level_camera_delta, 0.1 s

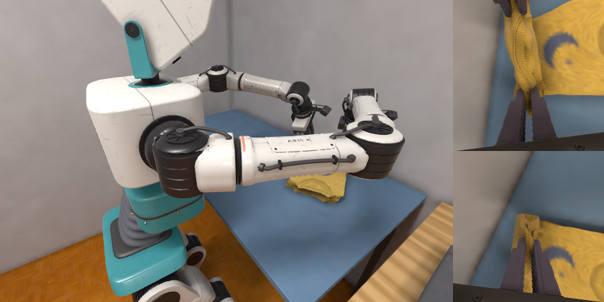R 454 393 689, 30 84 45, -47 54 -70, 10. L 341 395 767, 43 84 34, -48 53 -70, 9. Base. Camera 555, -2 50 87, 100 4 0

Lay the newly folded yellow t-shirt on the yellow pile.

R493510490495500504493 L493509489495500504493 B500500500
